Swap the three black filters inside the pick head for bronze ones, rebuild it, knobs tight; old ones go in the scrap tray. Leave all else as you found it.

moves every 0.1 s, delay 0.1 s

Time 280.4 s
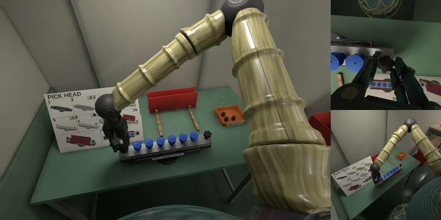C545 R453653348500600499403500522034e551532377 E478544

R498500499500551499500
R498500499499551500500
R498500500499551500500
R498500500499550500500
R497500500499550500500
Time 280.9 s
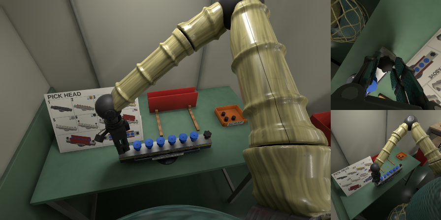C545 R453653348500600499464501593034e548526375 E478544

R497500500499551500500
R497500501499551500500
R497500501499551500500
R497500501499551500500
R497500501499551500500
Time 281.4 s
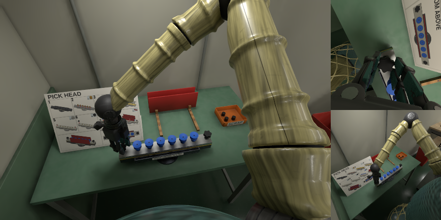C545 R453653348500600499558501582034e542519371 E478544

R497500502500551501500
R498500502500551501500
R498500502500551500500e485481488
R498500502500552500500
R498500502500553500500
